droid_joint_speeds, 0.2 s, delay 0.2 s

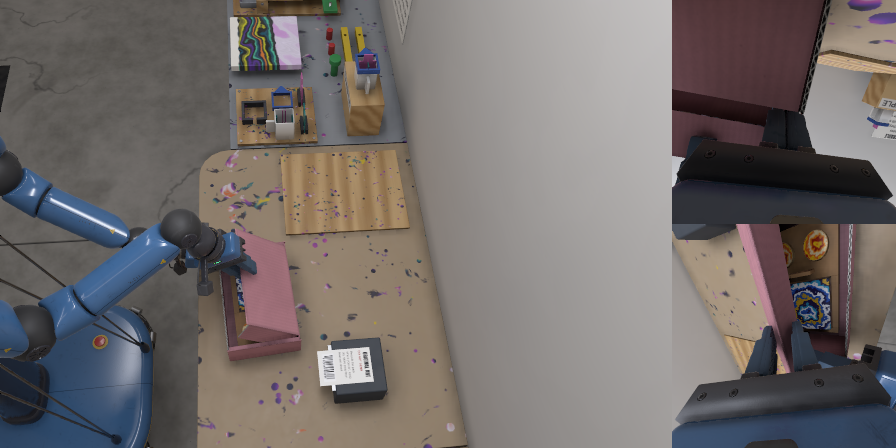R joints -30 15 92 -13 -82 -62, 570 8 161, 48 2 -88, -88 -2 -48, 23. L joints -23 -6 77 -109 -24 114, 559 101 95, 98 -1 -18, 1 100 0, 6. Torso joints 797. Base. Camera 610 -593 1372, 12 50 -86, 99 -12 7

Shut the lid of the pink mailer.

[0.00, 0.00, 0.00, 0.00, 0.00, 0.00, 0.78, 0.00, 0.00, 0.00, 0.00, 0.00, 0.00, 0.80, 0.000, 0.000, 0.000, 0.00]
